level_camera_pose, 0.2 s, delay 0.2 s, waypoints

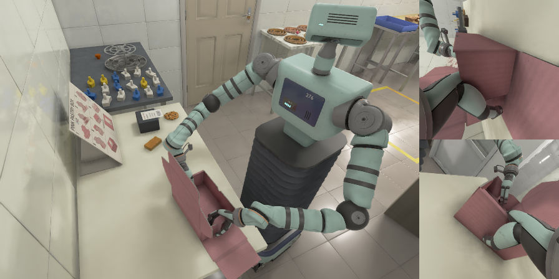R -56 849 640, 5 99 -10, 49 -11 -87, 4, tips 12 40 102, 18 55 104, 4 57 104. L 54 842 433, -55 75 -38, 56 0 -83, 31, tips 13 -17 104, 18 -60 105, 3 -61 105. Base. Camera 871, 3 67 74, 100 -5 0
R486712410505599490549489413004t500500500i500500500m500500500 L514710358445575462556500417031t500500500i500500500m500500500 B500500500

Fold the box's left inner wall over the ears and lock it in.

R486716410505599491549489413000t505523487i499486495m500494498 L519697359445574463556500417031t500499500i501501500 B500501500
